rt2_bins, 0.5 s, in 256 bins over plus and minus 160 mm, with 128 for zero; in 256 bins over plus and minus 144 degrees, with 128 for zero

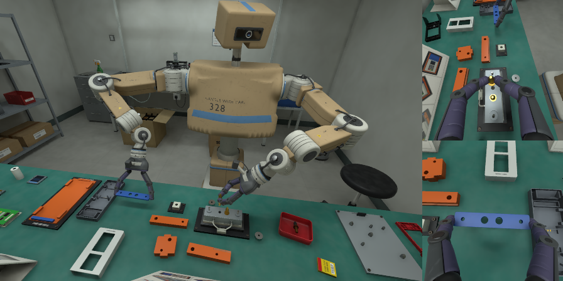R 401 -354 60, 57 0 -82, 0 -100 0, 126, tips 0 -76 145, 0 71 145. L 429 -5 136, 2 -71 -71, -100 0 -3, 6, tips 0 9 146, 0 -13 146. Base. Camera 903 9 641, -85 -10 -51, -14 99 3

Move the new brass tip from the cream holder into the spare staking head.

0 128 128 128 128 128 128 20 128 128 128 128 128 128 129 130 109 128 128 128 255 128 128 128 128 128 128 128 128 128
